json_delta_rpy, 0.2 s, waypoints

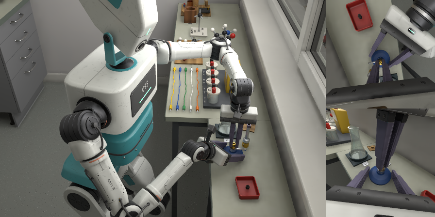R 442 156 17, 43 73 -52, 86 -51 0, 82. L 443 158 58, 0 0 -100, -98 -20 0, 11. Base. Camera 542 -867 967, -29 75 -60, 94 35 -1

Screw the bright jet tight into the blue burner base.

{"right": {"position": {"x": 0.0, "y": 0.4, "z": -0.1}, "rotation": {"roll": 0.0, "pitch": 0.0, "yaw": 0.1}, "grip": 0.56}, "left": {"position": {"x": -0.2, "y": -1.3, "z": 0.1}, "rotation": {"roll": 0.0, "pitch": 0.0, "yaw": -26.0}, "grip": 0.00}, "base": {"forward": 0.0, "left": -0.1, "turn_left": 0.0}}
